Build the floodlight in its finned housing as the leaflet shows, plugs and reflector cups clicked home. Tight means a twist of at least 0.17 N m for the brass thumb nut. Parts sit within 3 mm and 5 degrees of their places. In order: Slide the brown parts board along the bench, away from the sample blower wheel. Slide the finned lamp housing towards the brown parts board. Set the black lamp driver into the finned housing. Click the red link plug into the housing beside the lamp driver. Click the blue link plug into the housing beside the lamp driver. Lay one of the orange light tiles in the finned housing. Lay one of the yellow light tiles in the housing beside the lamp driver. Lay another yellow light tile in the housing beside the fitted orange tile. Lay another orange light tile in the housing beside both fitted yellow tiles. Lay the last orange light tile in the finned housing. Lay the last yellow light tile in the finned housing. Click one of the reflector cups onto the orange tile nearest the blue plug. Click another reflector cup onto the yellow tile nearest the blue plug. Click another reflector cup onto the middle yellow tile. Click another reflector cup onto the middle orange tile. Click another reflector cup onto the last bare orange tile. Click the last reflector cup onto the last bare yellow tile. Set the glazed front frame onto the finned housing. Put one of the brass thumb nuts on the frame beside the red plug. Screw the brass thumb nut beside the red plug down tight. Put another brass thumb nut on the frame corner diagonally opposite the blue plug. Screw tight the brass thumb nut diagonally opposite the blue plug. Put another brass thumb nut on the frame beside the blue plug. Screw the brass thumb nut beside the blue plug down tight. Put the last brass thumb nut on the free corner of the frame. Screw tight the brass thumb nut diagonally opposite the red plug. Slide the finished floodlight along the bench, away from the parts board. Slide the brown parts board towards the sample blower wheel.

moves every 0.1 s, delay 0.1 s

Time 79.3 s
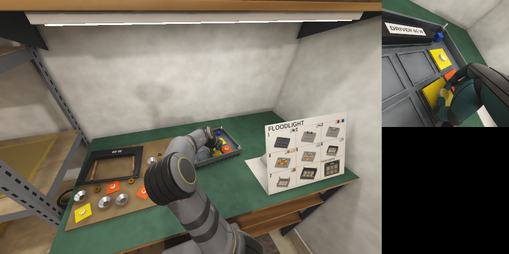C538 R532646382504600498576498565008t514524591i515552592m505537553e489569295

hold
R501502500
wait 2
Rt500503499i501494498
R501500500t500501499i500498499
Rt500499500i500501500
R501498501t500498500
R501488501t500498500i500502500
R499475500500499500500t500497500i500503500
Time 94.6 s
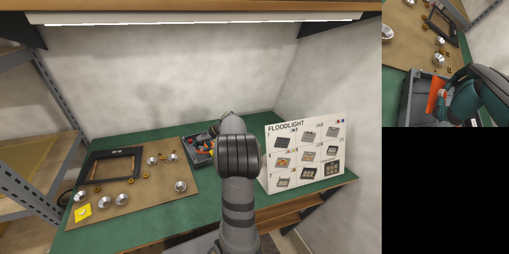C538 R513636375500600499403500526008t515524591i515551592m505538553e522559301

hold
hold
hold
hold
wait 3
R499500500
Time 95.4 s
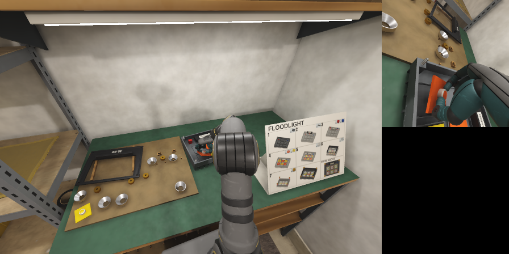C538 R515640376500600500404500526008t515524591i515551592m505538553e523560304

hold
hold
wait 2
R500506498500498500500
R499512497500496500500
R499517496500496500500
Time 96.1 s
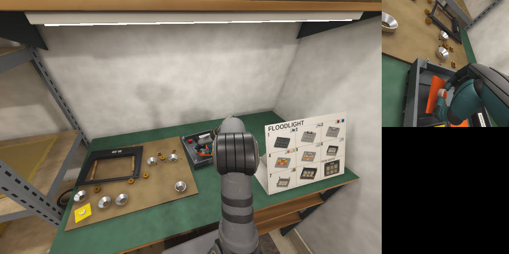C538 R515641376500600500403500525008t515524591i515551592m505538553e523560304

R499517497500496500500
R500515498
R500512500
R501508500
hold
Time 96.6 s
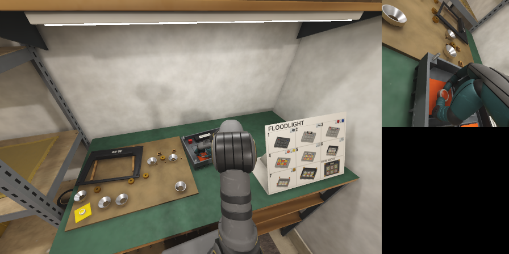C538 R514647375500600500402500521008t514524591i515551592m505538553e523562306

R501503500500500500500
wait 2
R500497500
R500492500
R500491500
hold
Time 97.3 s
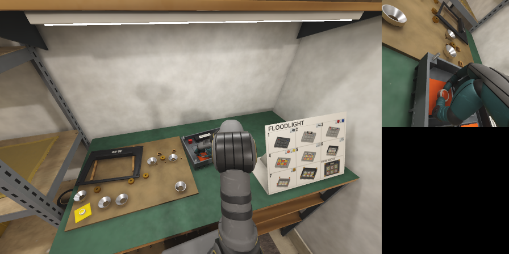C538 R514646375500600500402500521008t515524591i515551592m505538553e523562306

hold
hold
hold
R501502501502498498500
R502505501504497496500t499505498i502492495
R502508501504497496500
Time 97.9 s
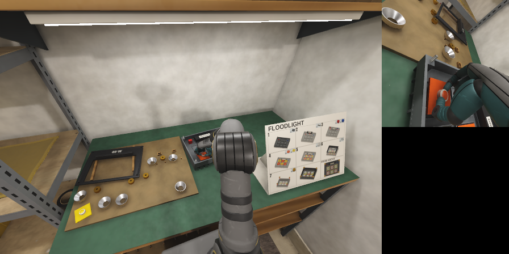C538 R515645375501600500402500521008t515524591i515551592m505538553e523561305

R501509501
hold
hold
R500504500
hold
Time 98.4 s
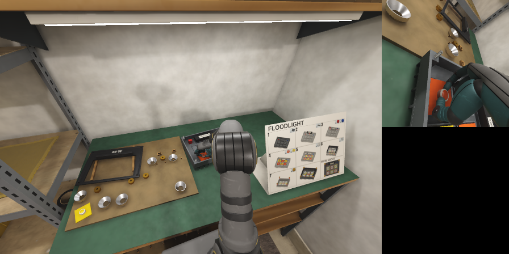C538 R515647375504600504402503519008t514524591i516551591m505538553e522561306

hold
R500497500
R500492500e497499497
R500491500
hold
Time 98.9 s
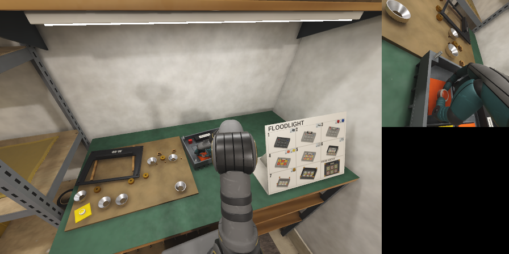C538 R515646375504600504402503519008t514524591i516551591m505538553e522561305

R500496500
hold
hold
hold
R500503500500503499500
R500506500500506498500
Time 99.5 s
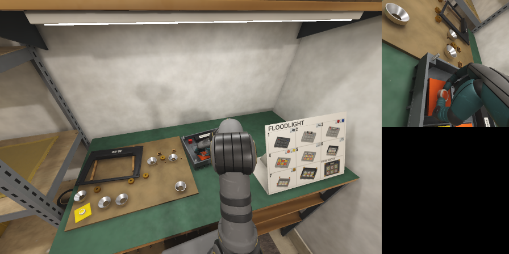C538 R515644375504600504402503519008t514524591i516551591m505538553e522561304

R500508500501506498500
R500508500
R501506500
hold
hold
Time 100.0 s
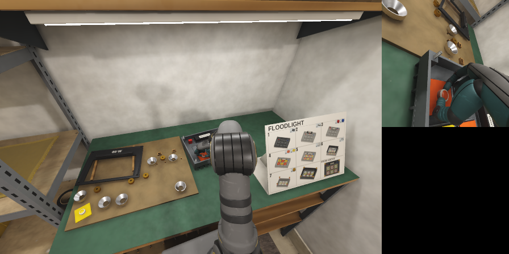C538 R515647375506600505403505524008t514524591i516551591m505538553e521560304

R500503501
Rt501505498i501492497
hold
R500502500
R501496500
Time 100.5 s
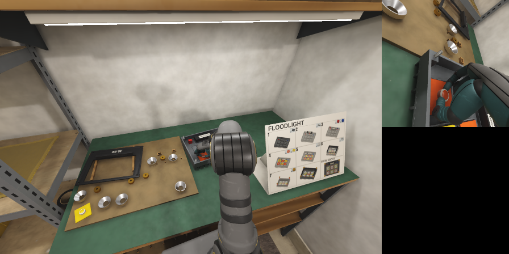C538 R515647375506600505403505524008t515524591i515551592m505538553e521561304

R501491500
R501490500
hold
hold
hold
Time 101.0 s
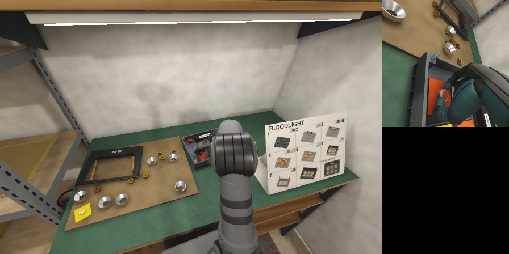C538 R515645375506600505403505524008t515524591i515551592m505538553e521560303

hold
R500502500500499499500
R499506501501498499500
R499508501
R499509501
R500506500
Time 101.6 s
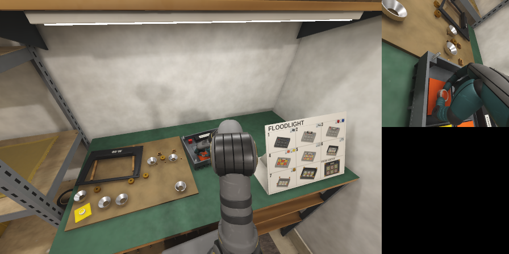C538 R515646375507600505403506523008t515524591i515551592m505538553e521560303

hold
hold
hold
Rt500503499i500496498
R500501500t500500501i500499500
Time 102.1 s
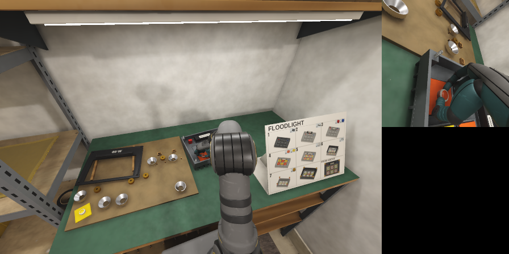C538 R515647375507600506403506523008t515523591i515551592m505538553e521560304

Rt500499500i500501500
R500498500t500498500i500502500
R500488501t500497500i500503500
R499475500t500497500i500503500
R495458498500499500500t499492501i499509500m500499504
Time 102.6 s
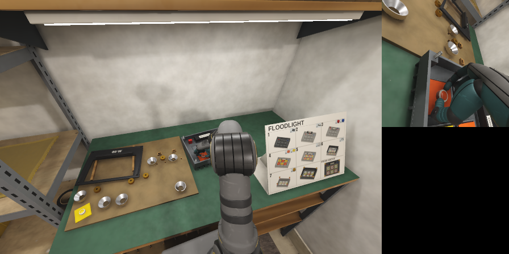C538 R515645375507600506403506523013t515521591i515554592m505538553e521560303

R487448493t499492499i499511499m500498506
R469454483499497501500t499495499i499508499m500498506
R450468473499496501500t499499499m500500505
R436486465499496501500m500501504
R429497462499496501500
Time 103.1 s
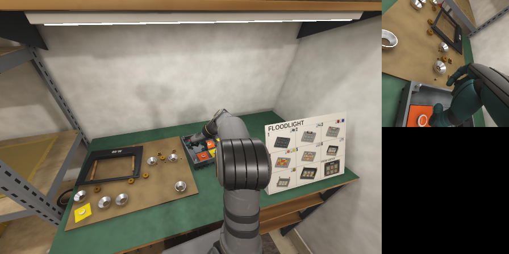C538 R504630370506600506402505520024t513514591i514564591m505536560e522555294

R426503460499495501500
R425505460498495501500
R425506459498495502500
R425507459498495502500
R425507459499494502500
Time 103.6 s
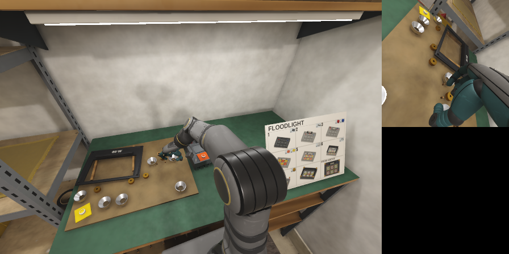C538 R475631354505600504401504514024t513514591i514564591m505537562e521552284

R425507459499494502500
R425507460499494502500
R425507460498494502500
R425507460498495502500
R425506459498495502500e469508504
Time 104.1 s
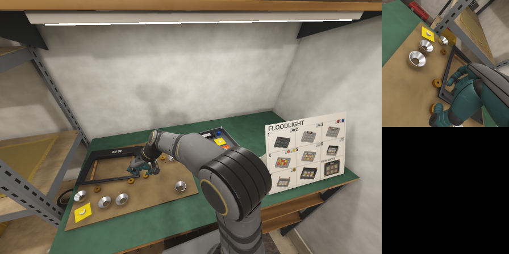C538 R446634339503600503400503506024t513514591i514565591m505537562e516553283

R425506459499495502500
R425506459499495502500
R425507459499495501500
R426508460499495501500
R430510462499496502500
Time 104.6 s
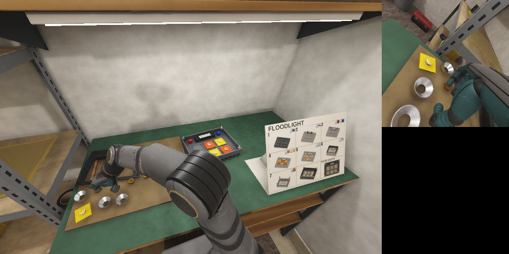C538 R416637323502600501400502499024t513514591i514565591m505537562e503557285

R437514466499497502500
R454521475
R472525485
R488520493500499501500
hold
